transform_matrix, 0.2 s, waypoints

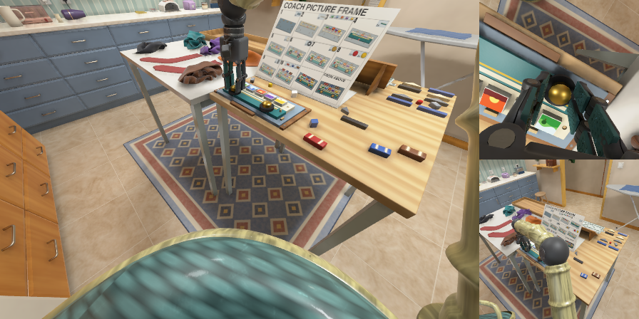R 676 284 875, 0 0 -100, 21 98 0, 38. Base. Camera 110 30 1135, 62 25 -74, 38 -92 0
matrix: -0.978 0.209 0.000 0.676 0.209 0.978 -0.003 0.284 -0.001 -0.003 -1.000 0.875; gripper: 0.038
base: 0.000 0.000 0.000

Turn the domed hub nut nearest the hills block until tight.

matrix: -0.999 0.036 0.002 0.676 0.036 0.999 -0.003 0.285 -0.002 -0.003 -1.000 0.875; gripper: 0.043
